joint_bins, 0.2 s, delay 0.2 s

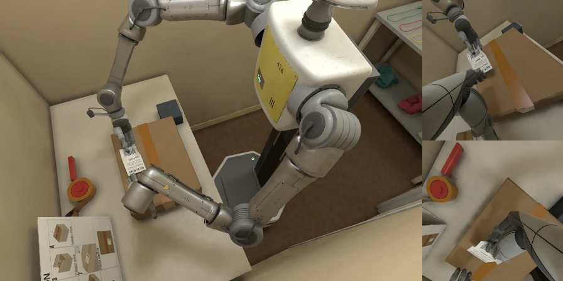R joints 81 37 -127 67 -15 37 -105, 655 -61 982, -16 90 -41, 6 -40 -91, 0, tips 18 45 133, 25 55 135, 7 56 135, -11 51 131. L joints 27 23 -25 101 48 -91 -30, 593 162 966, -7 20 -98, -33 92 21, 104, tips 6 39 115, 25 -142 112, 6 -143 112, -12 -143 108. Torso joints 917. Base. Camera 442 466 1886, -14 -47 -87, -97 23 2

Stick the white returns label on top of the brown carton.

121 124 130 120 128 129 124 0 128 128 128 128 128 128 128 128 128 128 128 128 128 128 128 128 128 128 128 255 128 128 128 128 128 128 128 128 128 128 128 128 128 128 128 128
